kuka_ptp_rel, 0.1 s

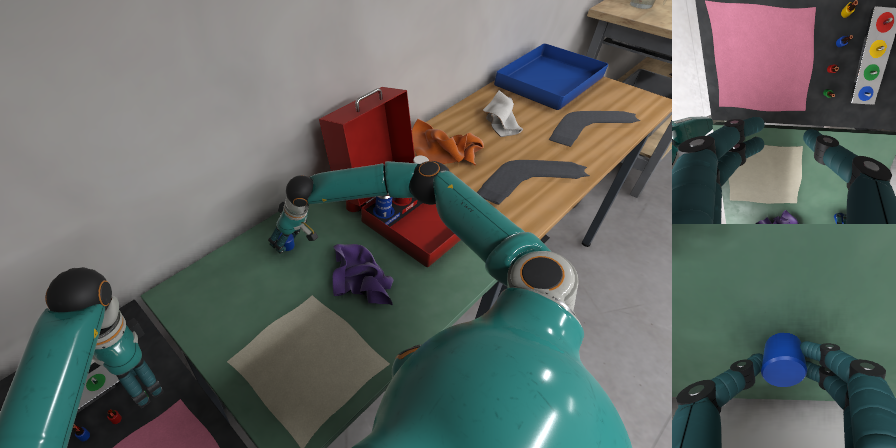R joints 103 45 -86 65 -97 62 129, 695 -151 26, 33 4 -94, -12 99 0, 33, tips 0 -27 145, 12 24 146, -12 24 146. L joints 131 93 -94 106 -67 94 39, 449 335 238, -1 -1 -100, 100 0 -1, 39, tips 0 29 146, 12 -28 147, -12 -28 147. Torso joints 426. Base. Camera -44 335 948, 53 -48 -70, -69 -72 -2

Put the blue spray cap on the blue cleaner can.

R: PTP_REL {A1 0.78, A2 2.04, A3 0.18, A4 2.57, A5 0.09, A6 1.05, A7 1.35}
R: GRIP(18.8)
L: PTP_REL {A1 0.01, A2 -0.06, A3 0.00, A4 -0.02, A5 0.00, A6 0.01, A7 0.04}
L: GRIP(39.8)
